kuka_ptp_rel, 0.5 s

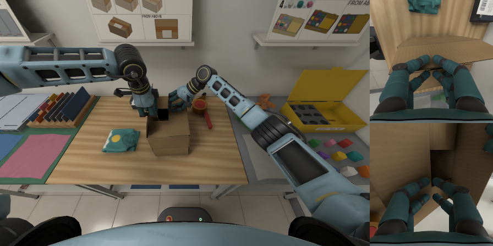R joints 65 10 -55 61 87 -75 -54, 570 65 213, -2 68 -74, -2 74 68, 4, tips 19 -10 131, 19 10 131, -19 10 131, -19 -11 131. L joints 119 40 -113 109 -82 75 67, 481 140 272, 20 1 -98, 98 3 20, 4, tips 19 10 131, 19 -10 131, -19 -10 131, -19 10 131. Torso joints 766. Base. Head 0 52. Camera 128 1 640, 62 0 -78, 0 -100 0

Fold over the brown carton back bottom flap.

R: PTP_REL {A1 0.41, A2 -0.04, A3 0.16, A4 -0.24, A5 0.15, A6 -0.36, A7 0.01}
R: GRIP(7.2)
R: SET_thumb({thumb_x -1.6, thumb_y 2.1, thumb_z -0.3})
R: SET_ring({ring_x 0.0, ring_y 1.2, ring_z 0.9})
L: PTP_REL {A1 -0.15, A2 -0.66, A3 0.24, A4 -0.39, A5 0.07, A6 0.31, A7 0.34}
L: GRIP(4.9)
